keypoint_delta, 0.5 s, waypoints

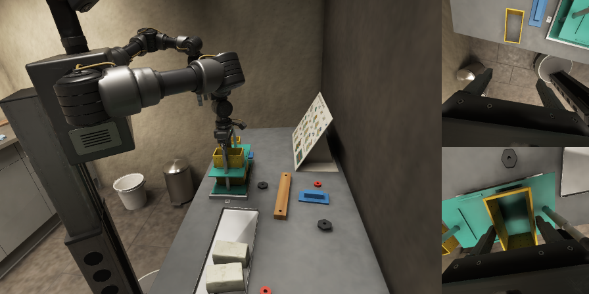R -37 514 979, 0 100 0, -21 0 -98, 82. L -145 371 1347, 0 100 0, -22 0 -98, 92. Base. Camera 1486, -6 44 90, 99 13 0

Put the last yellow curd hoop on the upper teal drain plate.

R500481500 L515517501501499500499499500 B500500500
